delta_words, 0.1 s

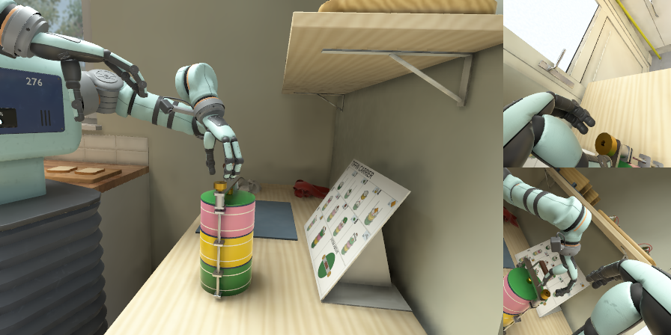R -221 -8 450, 38 91 19, 81 -42 40, 81, tips 13 -10 103, 20 89 104, 5 90 105. L -57 115 547, 1 100 -1, -73 1 69, 38, tips 13 -14 104, 20 -64 105, 5 -65 105. Base. Camera 1259, 1 19 98, 100 -4 0

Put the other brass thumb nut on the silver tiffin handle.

R near 1t500500500i500500500m500500500 L right 8 up 32 away 30 tipnear 1 ccw 2 tipright 2 open 2t500501500i500499500m500499500 B500500500
